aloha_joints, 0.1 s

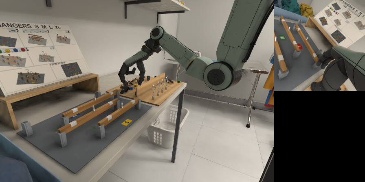R joints 4 2 116 29 -92 -43, 522 82 111, 0 2 -100, 68 74 2, 55, tips 19 19 148, 31 93 150, 8 93 149, -13 48 80. Torso joints 683. Base. Camera -43 576 346, 68 -64 -36, -68 -73 2
[0.070, 0.040, 2.019, 0.509, -1.606, -0.755, 0.48, 0.019, 0.019, 0.148, 0.031, 0.093, 0.150, 0.008, 0.093, 0.149, -0.013, 0.048, 0.080, 0.683, 0.000, 0.000, 0.000]

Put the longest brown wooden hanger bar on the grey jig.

[0.206, 0.138, 1.902, 0.610, -1.732, -0.993, 0.48, 0.019, 0.019, 0.148, 0.031, 0.093, 0.150, 0.008, 0.093, 0.149, -0.013, 0.049, 0.080, 0.683, 0.000, 0.000, 0.000]
